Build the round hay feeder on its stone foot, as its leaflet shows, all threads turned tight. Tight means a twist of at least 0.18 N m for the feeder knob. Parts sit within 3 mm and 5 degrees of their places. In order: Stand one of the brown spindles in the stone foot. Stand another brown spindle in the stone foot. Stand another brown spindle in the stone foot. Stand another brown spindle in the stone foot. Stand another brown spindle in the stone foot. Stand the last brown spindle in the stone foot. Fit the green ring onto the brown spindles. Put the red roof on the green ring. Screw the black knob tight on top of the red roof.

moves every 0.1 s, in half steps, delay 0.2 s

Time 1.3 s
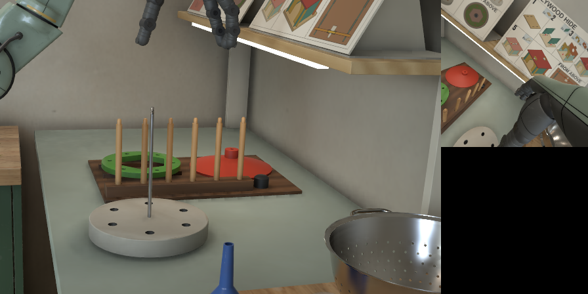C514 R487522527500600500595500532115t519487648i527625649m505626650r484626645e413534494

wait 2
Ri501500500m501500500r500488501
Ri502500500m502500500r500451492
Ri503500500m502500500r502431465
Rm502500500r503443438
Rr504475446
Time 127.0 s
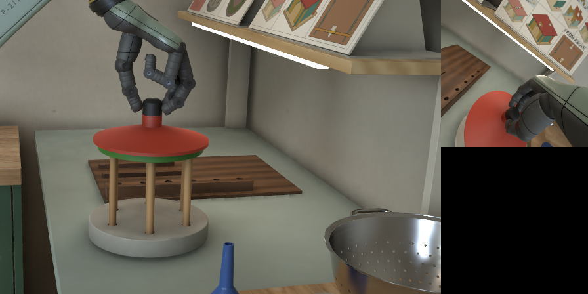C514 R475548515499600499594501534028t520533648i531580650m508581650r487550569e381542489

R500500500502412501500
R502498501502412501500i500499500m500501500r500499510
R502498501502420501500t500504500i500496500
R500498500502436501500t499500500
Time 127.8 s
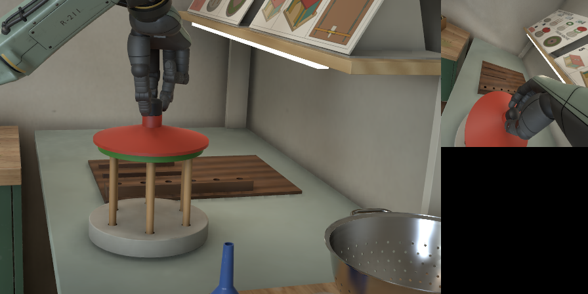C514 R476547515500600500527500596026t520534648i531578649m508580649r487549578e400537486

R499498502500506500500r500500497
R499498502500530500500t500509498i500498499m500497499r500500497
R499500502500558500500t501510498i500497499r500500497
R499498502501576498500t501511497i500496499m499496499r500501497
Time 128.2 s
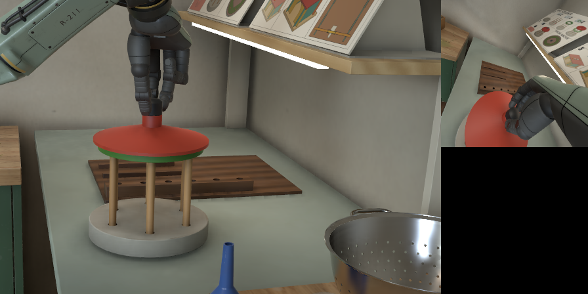C514 R476547515499600500536500593025t520534648i530578649m508579649r487549574e398538486

R499498502501584498500t502514497i499496499m499495499r500501497
R499500502501586498500t502514496r500501497
R502498501500584500500t502514496i499494498m500493498r500501497
R502498501498582499500
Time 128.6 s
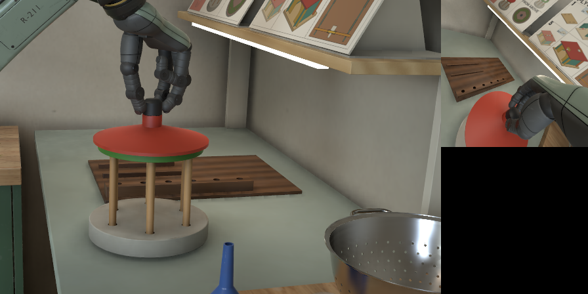C514 R475548515500600500583500556024t519536648i530578649m508579649r487550570e385541488

R502498501499582498500r500501498
R500498500499582498500i499494499
R501498498498582499500
R501498498500582500500
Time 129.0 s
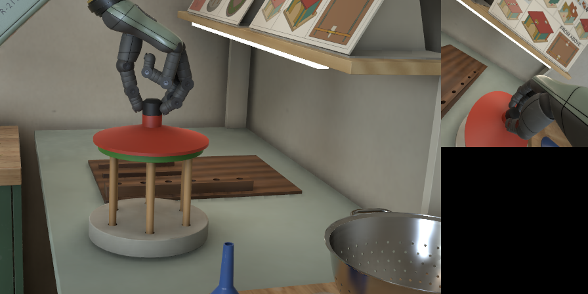C514 R475548515500600500600500496023t520536648i531577649m508579649r487551568e380542491

R501498498500580500500t500508498i499496499m500496499
R501498498498576499500t500501500i500500499m500499500
R499498498498544499500t500499500i500501500m500501500
R499498498499488502500
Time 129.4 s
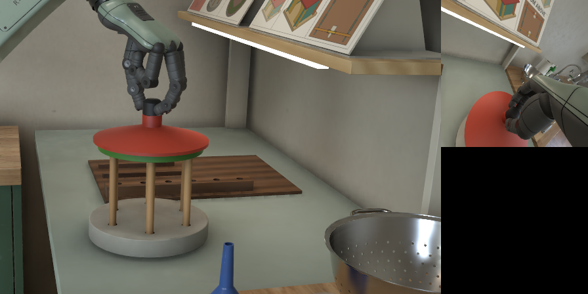C514 R476548515501600500580500440025t520535648i531578649m508579650r487551567e386540498

R499500498499444502500t500500499i500501500m500501500
R499500498500422500500m500501500
R499498498500416500500t499500500i500501500
R500500500500416500500
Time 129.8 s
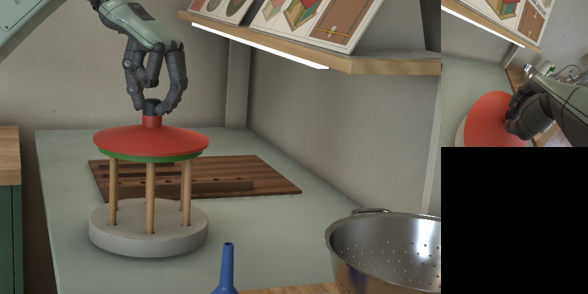C514 R475548515500600500594500467028t520533648i531580650m508580650r487551567e382541494

R502500501502416499500
R502498501502418499500
R500498500502418499500i500499500
R500500500502418499500
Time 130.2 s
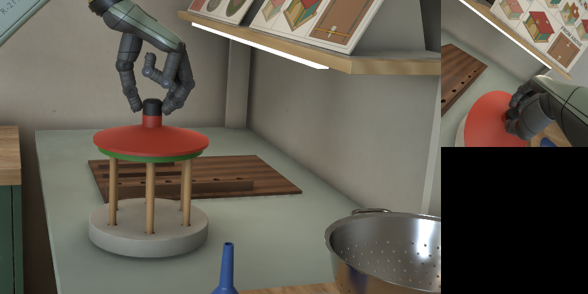C514 R476548515500600499596501528029t520533648i531581650m508581650r487551567e381542490

R501500498502416501500i500499500
R500500500502412501500i500501500m500499500r500498506
R502498501502416501500t500503500i500497500m500496500r500497512
R502498499500426500500t500501500i499500500m500499500
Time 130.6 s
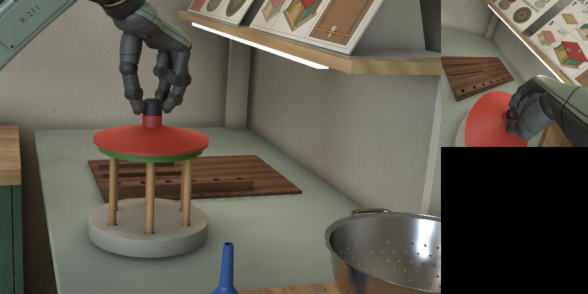C514 R475548515500600500560500580028t520533648i531580650m508581650r487551569e391540487

R501498498500472500500t500507499i499498500m500498499r500500504
R500498500502528501500t501512497i499496499m500496498r500501497
R498500501502566501500t500511497r500500496
R497498503500582500500r500500497
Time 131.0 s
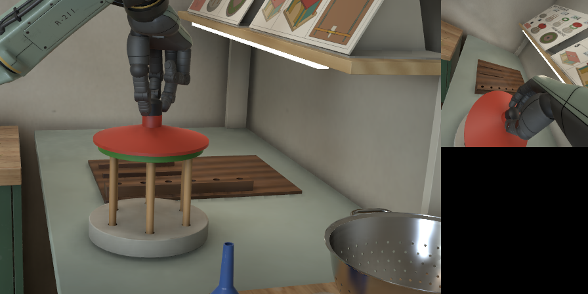C514 R476548515500600500543500590025t520535648i530579650m508579649r487549577e396538486

R499498504500586500500t502511497i500495498m500495498r500500497
R499498502501584498500t503512497i500494498m499494498r500500497
R500498500499582498500r500501497
R499498502498580499500t503513497i499493499m500493498r500501497
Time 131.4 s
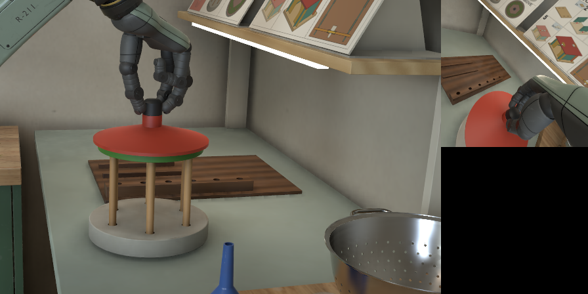C514 R475548515499600501588500547024t518535648i531578649m508579649r487549573e383542488

R499498502498578499500m500494498r500501497
R500498500499580498500
R500498500499582498500r500501498
R502498501500582500500t502510497i499494498m500495498
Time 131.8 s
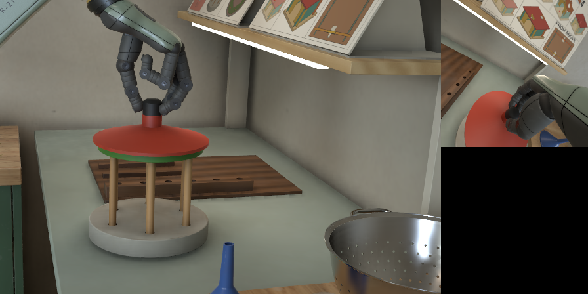C514 R475548515500600500599500488023t519536648i531578650m508578649r487550569e380542492

R502498501500578500500t500504499i500498499m500498499r500501500
R500498500498564499500t499500500i500501500m500501500r500499501
R500498500498516501500t500499500
R500498500499462502500i500501500m500501500
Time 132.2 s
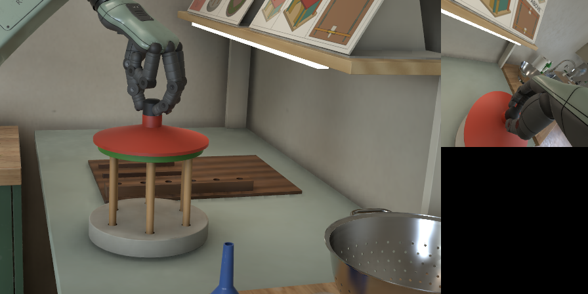C514 R476548515501600500577499437025t519534648i531579650m508579649r487551569e386540498

R499498498499430502500i500501500m500501500
R499500498500418500500t500500499i500501500m500501500
R501500498502416499500i500501500
R500500500502418499500
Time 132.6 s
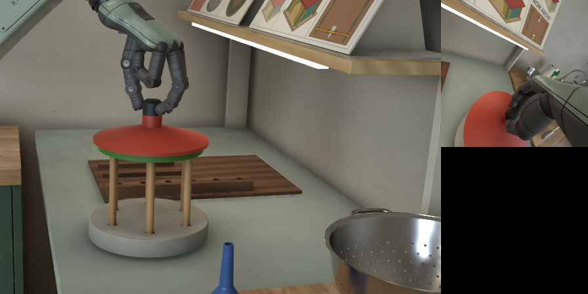C514 R475547515500600499597500474028t519533648i531580650m508580649r487550569e382542493

R500500500500422500500
R500500500500420500500t500500501m500499500
R500500500502418499500
R500498500502418499500
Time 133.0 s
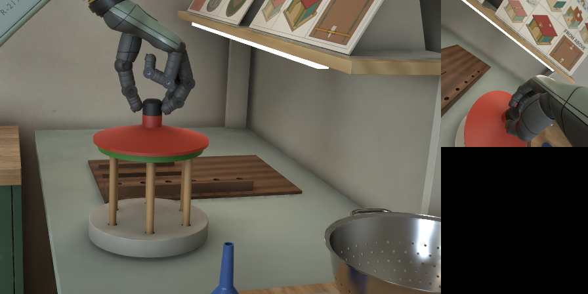C514 R475548515500600499594501534029t519533648i531581650m508581650r487550569e381542489

R500500500502416501500
R502500501501414502500t500501500i499498500m500501500r500499511
R502500501499420502500t501500500i499495500
R501498498500442500500
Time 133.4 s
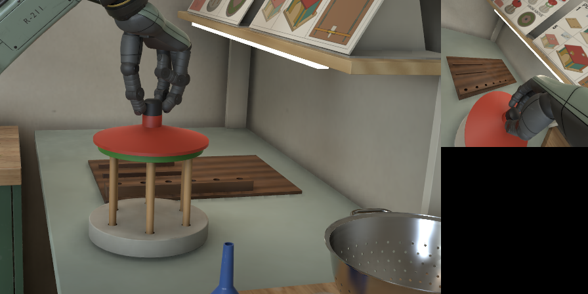C514 R475548515500600500555500583029t519533649i531581650m508580650r487549572e393539486

R500498500502494501500t500504499i500500499m500498499r500500502
R500500500502546501500t500510498i500498499m500495499r500500497
R496500501500574500500t501514497i499496499m500494499
R498498501500584500500t502515497i499494499m500495499r500500496
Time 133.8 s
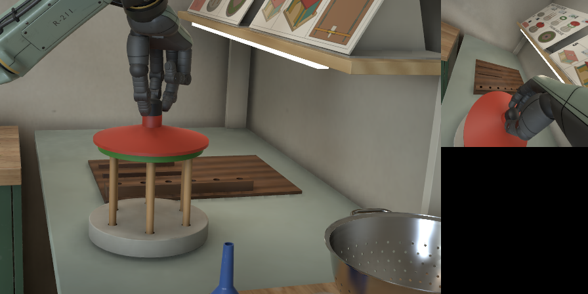C514 R476548515500600500548500588026t519533648i531578649m508579649r487549579e395539486

R499500502500586500500t503513497i499493498m500494498r500500497
R499500502500584500500t503514497i499491498m500492498r500500497
R499500502498582499500r500500497
R499500502499580498500t503514496i499492498r500501497
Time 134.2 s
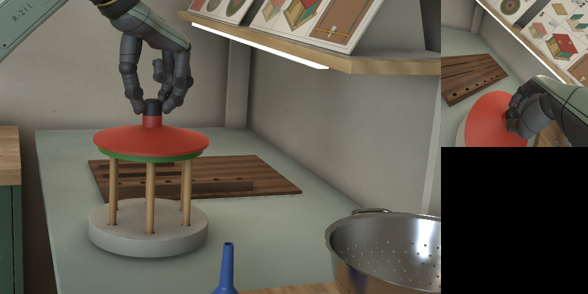C514 R476548515499600500591501542024t519535648i531578650m508578649r487549574e383542489

R499500502499580498500r500501497
R500500500500582500500
R500500500500584500500t503514496m499493497r500501497
R500500500498582499500t502509498i499495499m500496498r500500499
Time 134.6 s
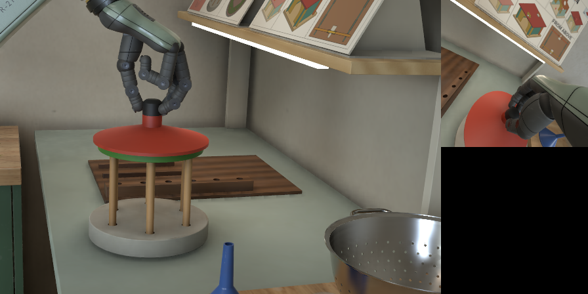C514 R476548515500600501598500483023t519535648i531578650m508578650r487550571e380542492

R500498500498574499500t500502500i500499500m500499500r500500501
R500498500499548502500t500499500i500501500m500501500
R500500500499494502500
R498500499499446502500t501500500i500501500m500501500
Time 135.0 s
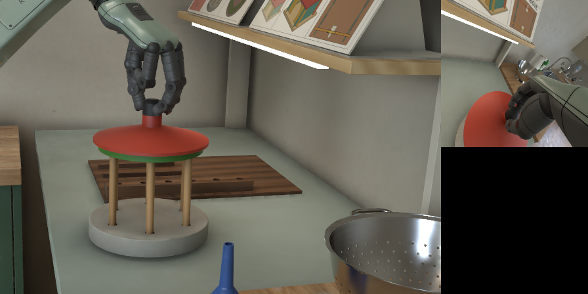C514 R476548515500600500577500436026t518534649i531578650m508579650r487550570e387540498

R499498498500424500500t501500500i500502500m500501500
R498498499501418498500t500498500i500502500m500502500
R500500500501418498500t500499500
R502500501501420498500
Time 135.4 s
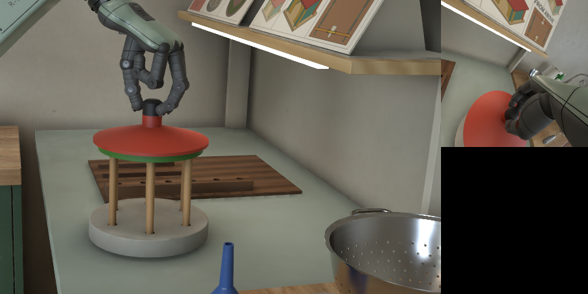C514 R475547515500600500598500480029t519533649i531581650m508580650r487550571e381542493

R502500501502420499500r500499501
R500500500502418501500t500499500r500499505
R500498500502418501500r500499506
R500498500502416501500r500499505
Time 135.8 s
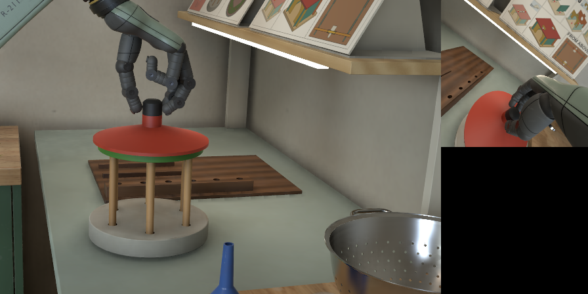C514 R475548515500600500592501540030t519532649i531581650m508581650r487549573e382542489

R500500500500414500500r500500503
R502498499500416500500t501504500i499496500m500497500r500500503
R502498499502424501500t501505500i499494500m500495500
R500498500502446501500t501501500i500499500m500499500
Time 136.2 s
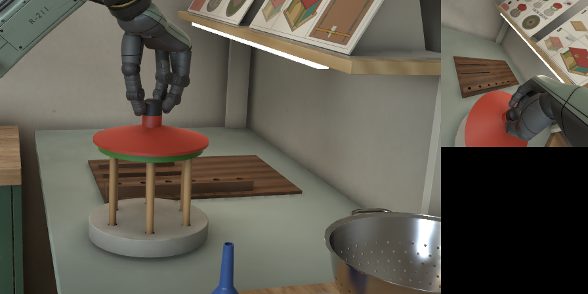C514 R475548515500600499550501587029t519532649i531581650m508580650r487549578e394539486

R500498500502474501500t500506498i500499499m500499499r500500499
Rt500512497i499496498m500496498r500500496
Rt499510498i499496499
R499498502r500500496
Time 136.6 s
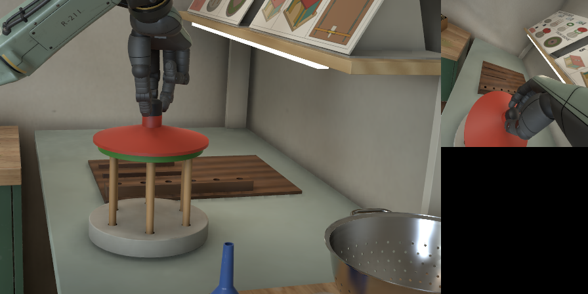C514 R476548515500600500527500596025t520534648i531578649m508579650r487549578e400537485

Rt500516495i499493498m500492497r500500497
Rt502526491i499488496m500488495r500500497
R499498502500514500500t502528490i499488496m499487495r500501497
R499498502500538500500t502531489i498486496m499485494r500501497
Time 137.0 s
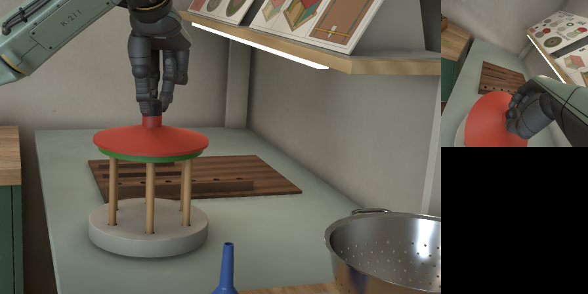C514 R476548515500600500527500596023t520535648i530577649m508578649r487549573e400537485

R499498502500562500500t503534486i498485495m499484493r500501497
R499500502500578500500t505538484i497484494m499482492r500501497
R502500501498584499500t505534486i498486495m500483493
R502500501498584499500t507537484i497485495m500481492r500501498
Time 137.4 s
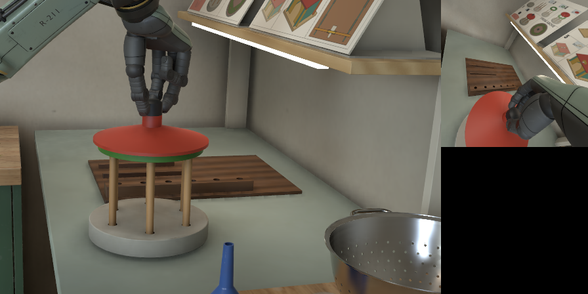C514 R475548515499600501564500577021t517536648i531575649m507578649r487550569e390540487

R502500501499582498500t507532488i498487496m500484494r500501498
R502500499501580498500t507528490i498490497m499485494r500501499
R501500498500578500500t509533487i497487496m499483493
R501502498500578500500t510537485i497485495m499481492
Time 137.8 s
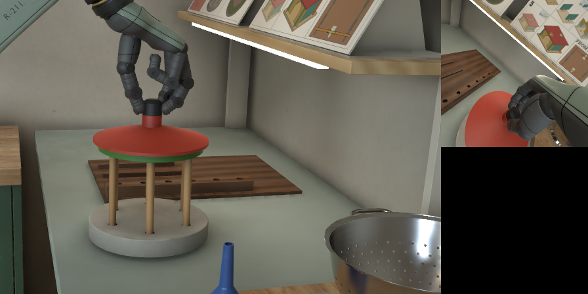C514 R475548515500600500597500526021t515536648i532574649m508579649r487551567e380542489

R503502497498574499500t512537484m499480491
R501502496498568501500t513537484
R500500494499558502500t515537484
R500500494499534502500m498479491
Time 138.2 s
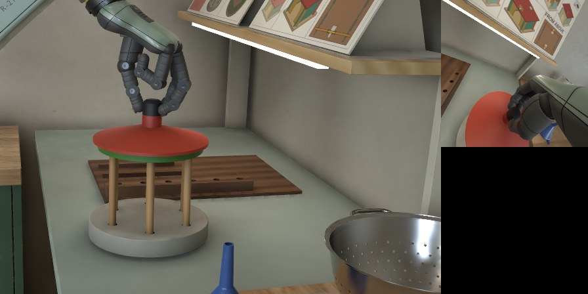C514 R475548516501600500596499472019t512538647i532573649m509579649r487552567e381542493

Rt517536485m497478491
hold
Rt518536484
Rt512524492i497491497m500486495
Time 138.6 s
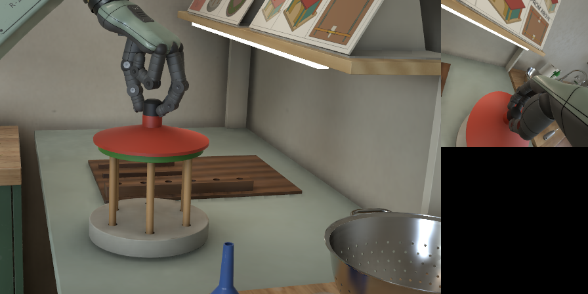C514 R476548516501600500591499459019t512538647i532573649m507579649r487552567e382541495

Rt503506499i499498499m501497499
Rt500499500i500501500m501501500
hold
Rt500500499i500501500m500501500
Rt500500499
Rt500497500i499503500m500503500
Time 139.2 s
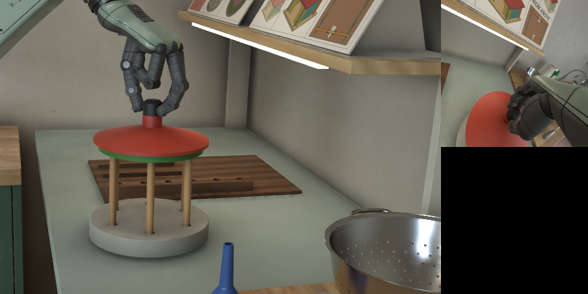C514 R476548516501600500591499459024t512535647i533575649m508581650r487552567e382541495

Rt503494501i499505500m500504500r500498505
Rt506494502i498506501m500503500r500498506
Rt506497502i498505501m500501500r500499507
Rt504500501i498502501m500498500r500499507
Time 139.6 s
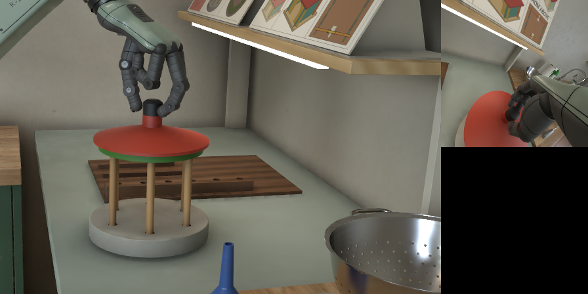C514 R475548515500600500591500458034t515530648i532581650m508585650r487550571e383541495

Ri499499500r500499506
Rm500498500
hold
Rr500500501
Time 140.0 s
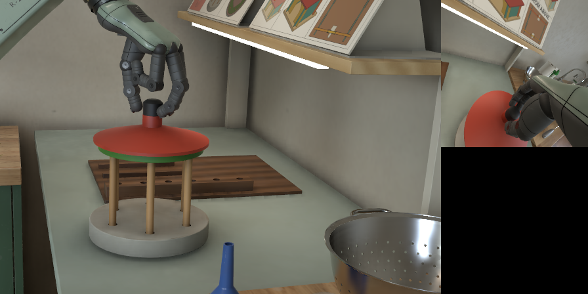C514 R475548515500600500591500458033t519530649i531582650m508583650r487549579e383541495

R500498500500498500500t501498500i500502500m500501500
R500488500500496500500t501494500i500506500m500505500
R501472498500490500500t500491500i500509500m500508500
R501456496500482500500t500490500i500510500m500510500
R498450487500478500500t500489500i500510500m500511500
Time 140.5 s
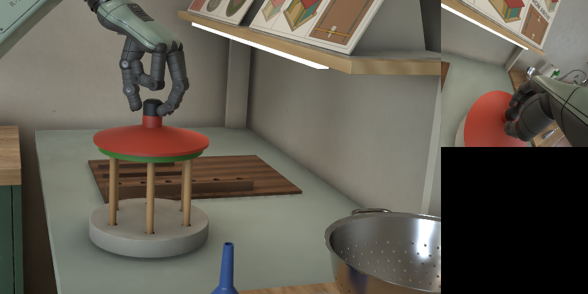C514 R475546515500600500592500461040t519526649i531586650m508586650r487549580e384541495

R492466462500474500500t500489500i500510500m500511500
R488484440500472500500t500489500i500511500m500511500
R484494425500470500500t500492500
R484496418500470500500
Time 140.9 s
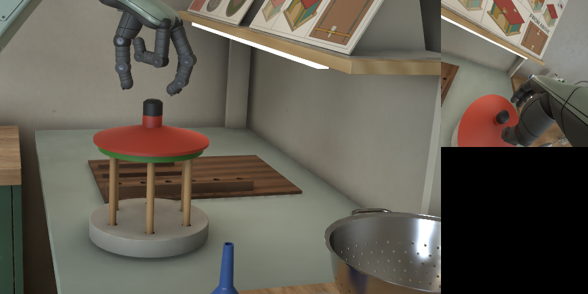C514 R474538507501600500598499480071t519511649i531601650m508602650r487549580e385541492

R486498419500470500500
R486500427499472502500
R488500447499480502500
R493498467500488500500
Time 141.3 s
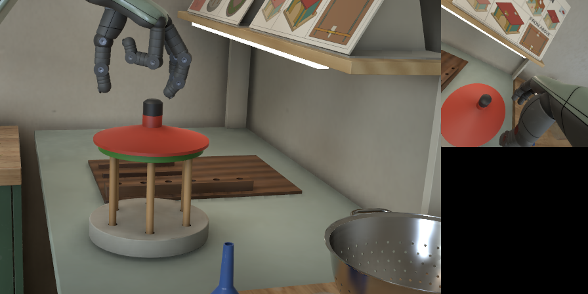C514 R471537492500600500600500501079t519507649i531605650m508605650r487549580e381542486

R498498485498494499500
R499500496
hold
hold
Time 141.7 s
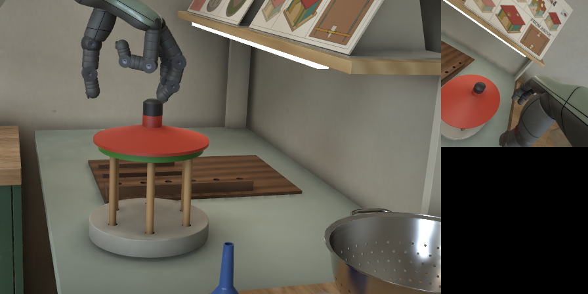C514 R470537485500600500600500510079t519507649i531605650m508605650r487549580e381542484

hold
hold
hold
hold
